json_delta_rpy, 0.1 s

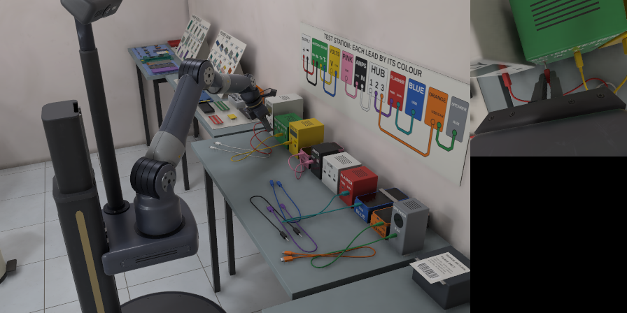R 592 382 860, 42 0 -91, 2 -100 0, 10. Base. Camera -89 -1303 1638, 27 85 -45, 95 -32 -4

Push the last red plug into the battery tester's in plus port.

{"arm": {"position": {"x": 4.1, "y": 0.1, "z": 0.1}, "rotation": {"roll": -0.1, "pitch": -0.3, "yaw": 0.0}, "grip": 0.00}}
